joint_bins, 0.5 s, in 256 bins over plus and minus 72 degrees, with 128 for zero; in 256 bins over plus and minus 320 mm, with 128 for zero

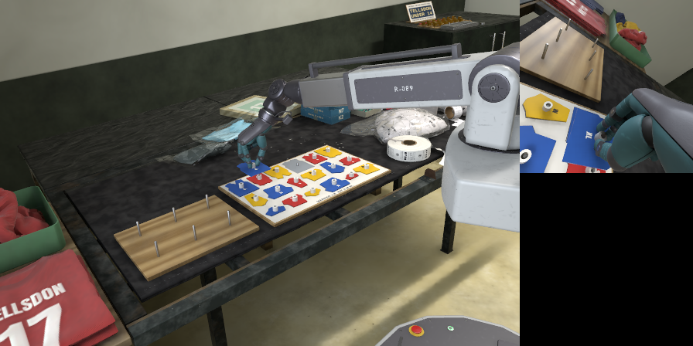R joints 17 79 136 36 -62 -71, 701 -95 90, 0 1 -100, 75 66 1, 7, tips 16 37 122, 24 61 123, 6 57 123, -8 29 67, -17 31 59. Torso joints 649. Base. Camera 84 985 662, 43 -79 -44, -89 -45 -8

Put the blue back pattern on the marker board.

151 125 131 132 116 106 0 128 128 128 128 128 128 128 128 128 128 128 128 128 128 128 128 128 128 128
